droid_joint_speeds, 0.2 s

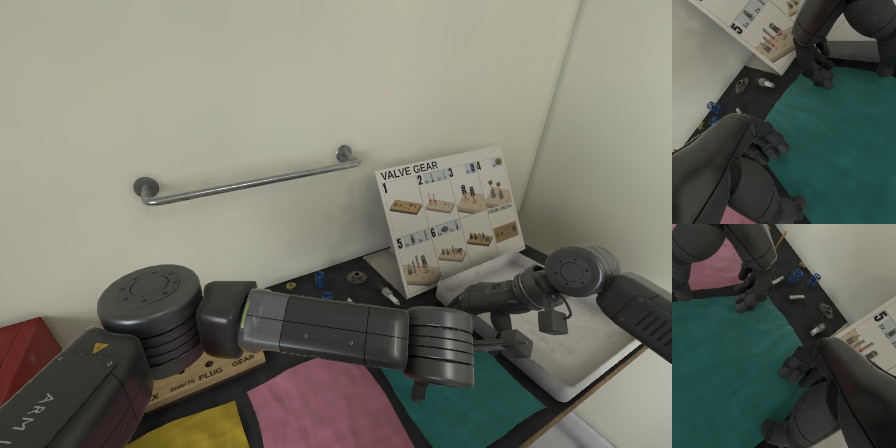R joints 80 42 -66 83 91 -66 -28, 589 -168 37, 0 0 -100, 47 88 0, 52, tips 15 13 124, 21 80 126, 4 81 125, -12 81 122, -27 83 109. L joints 96 8 -93 99 51 -94 101, 504 -51 36, 0 0 -100, -98 -18 0, 52, tips 15 -13 124, 21 -80 125, 4 -81 125, -12 -81 122, -28 -83 109. Torso joints 191. Base. Head 9 20. Camera 166 12 500, 86 14 -48, 15 -99 -2

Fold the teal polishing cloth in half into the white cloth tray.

[-0.04, 0.01, 0.00, 0.01, -0.01, 0.03, -0.01, 0.46, 0.000, 0.000, 0.000, 0.000, 0.000, 0.000, 0.000, 0.000, 0.000, 0.000, 0.000, 0.000, 0.000, 0.000, 0.000, -0.03, 0.00, -0.02, -0.01, -0.03, 0.02, 0.01, 0.45, 0.000, 0.000, 0.000, 0.000, 0.000, 0.000, 0.000, 0.000, 0.000, 0.000, 0.000, 0.000, 0.000, 0.000, 0.000, 0.000, 0.000, 0.000, 0.00, 0.00, 0.00]
